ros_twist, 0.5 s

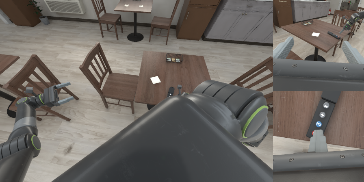R 254 -517 78, 38 -24 -89, -54 -84 0, 0. L 617 86 314, -14 -99 -7, -99 14 1, 110. Camera 111 -43 823, 44 -32 -84, -59 -81 0

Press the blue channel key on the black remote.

right_twist: {linear: {x: 0.054, y: -0.036, z: -0.045}, angular: {x: 0.00, y: 0.00, z: 0.00}}
right_gripper: {position: 0.000}
left_twist: {linear: {x: 0.001, y: -0.001, z: 0.000}, angular: {x: 0.00, y: 0.00, z: 0.00}}
left_gripper: {position: 0.110}
